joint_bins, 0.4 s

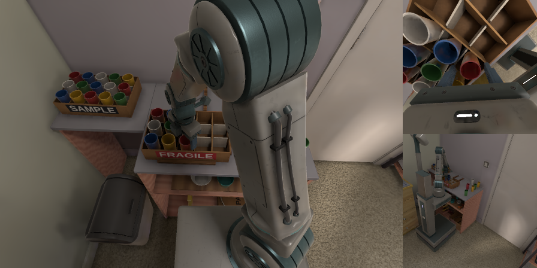R joints -44 19 -15 126 8 35 71, 395 205 95, 1 0 -100, -74 -68 0, 67. Torso joints 484. Base. Head 0 54. Camera -3 151 685, 58 0 -81, 0 -100 0

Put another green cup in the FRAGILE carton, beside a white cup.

146 113 119 118 122 153 107 156 128 128 128 128 128 128
